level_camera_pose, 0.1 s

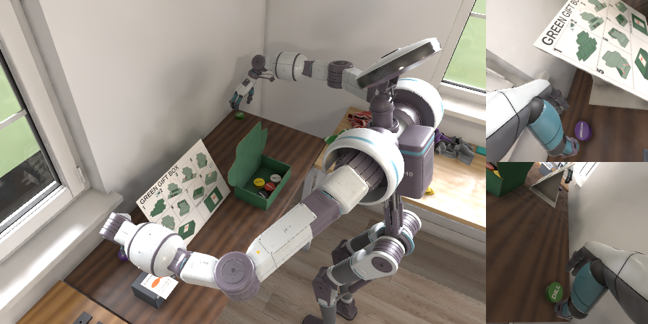R 11 1264 1789, -11 98 14, -76 1 -65, 70, tips 21 13 153, 30 103 154, 6 103 154. L -444 1246 864, -18 98 -4, 24 1 -97, 70, tips 21 -13 153, 30 -103 155, 5 -103 155. Base. Camera 1361, 1 69 72, 100 -1 0
R503816697489598514424501435070t500500500i500500500m500500500 L389811466482598496524501403070t500500500i500500500m500500500 B500500500

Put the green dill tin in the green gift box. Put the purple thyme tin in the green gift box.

R500825698489598514424501435071i500501500 L387822467482598496524501403069
